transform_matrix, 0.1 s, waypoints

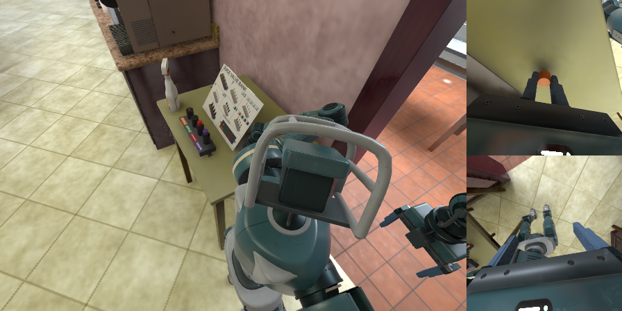R 279 -139 360, -1 0 -100, 0 -100 0, 110. L 121 465 29, -13 11 -98, -62 -78 0, 24. Base. Camera -165 -163 907, 20 59 -78, 95 -30 1
right matrix: 1.000 0.000 -0.011 0.279 0.000 -1.000 0.002 -0.139 -0.011 -0.002 -1.000 0.360; gripper: 0.110
left matrix: 0.770 -0.623 -0.135 0.121 -0.614 -0.782 0.109 0.465 -0.173 -0.001 -0.985 0.029; gripper: 0.024
base: 0.000 0.000 0.000

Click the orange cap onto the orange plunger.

right matrix: 1.000 -0.001 0.000 0.279 -0.001 -1.000 0.002 -0.139 0.000 -0.002 -1.000 0.360
left matrix: 0.770 -0.623 -0.133 0.108 -0.615 -0.782 0.103 0.488 -0.168 0.002 -0.986 0.108; gripper: 0.019
